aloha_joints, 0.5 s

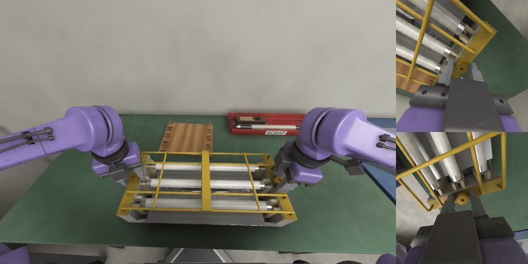R joints 128 78 82 141 -18 -127 31, 303 -241 109, 0 0 -100, 98 -19 0, 40. L joints 118 67 90 138 -21 -123 -43, 314 195 106, 0 1 -100, -36 93 0, 40. Torso joints 625. Base. Head 0 46. Camera 131 0 488, 70 0 -72, 0 -100 0
[2.051, 1.169, 1.574, 2.416, -0.374, -2.140, -0.746, 0.42, 2.227, 1.370, 1.423, 2.463, -0.309, -2.217, 0.537, 0.42, 0.625, 0.000, 0.000, 0.000, -0.001, 0.799]

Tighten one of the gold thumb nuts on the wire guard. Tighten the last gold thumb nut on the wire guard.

[2.283, 1.160, 1.341, 2.413, -0.392, -2.028, 0.369, 0.42, 2.112, 1.377, 1.541, 2.467, -0.305, -2.244, -0.653, 0.42, 0.626, 0.000, 0.000, 0.000, -0.003, 0.800]
